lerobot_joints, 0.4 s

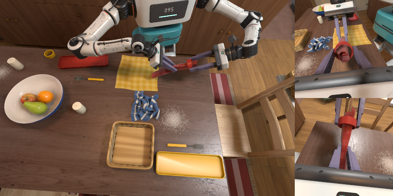R joints 71 55 -70 134 81 -51 5, 381 -12 126, 23 73 -64, 96 -30 1, 18. L joints 72 53 -67 100 135 -73 -66, 406 71 164, -25 -83 -50, -96 29 0, 61. Torso joints 232. Base. Camera 815 -285 754, -41 12 -90, 24 97 2
{"right_j1.pos": 70.7, "right_j2.pos": 54.7, "right_j3.pos": -69.9, "right_j4.pos": 134.1, "right_j5.pos": 80.6, "right_j6.pos": -50.8, "right_j7.pos": 5.2, "right_grip.pos": 14, "left_j1.pos": 72.3, "left_j2.pos": 52.6, "left_j3.pos": -66.7, "left_j4.pos": 99.8, "left_j5.pos": 134.5, "left_j6.pos": -72.8, "left_j7.pos": -66.4, "left_grip.pos": 48, "t1.pos": 232.4, "forward.pos": 0.0, "left.pos": 0.0, "turn_left.pos": 0.0}

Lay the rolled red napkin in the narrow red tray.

{"right_j1.pos": 70.7, "right_j2.pos": 54.8, "right_j3.pos": -69.8, "right_j4.pos": 134.1, "right_j5.pos": 80.6, "right_j6.pos": -50.8, "right_j7.pos": 5.2, "right_grip.pos": 10, "left_j1.pos": 71.5, "left_j2.pos": 51.2, "left_j3.pos": -67.2, "left_j4.pos": 101.5, "left_j5.pos": 132.9, "left_j6.pos": -70.2, "left_j7.pos": -65.0, "left_grip.pos": 43, "t1.pos": 232.4, "forward.pos": 0.0, "left.pos": 0.0, "turn_left.pos": 0.0}
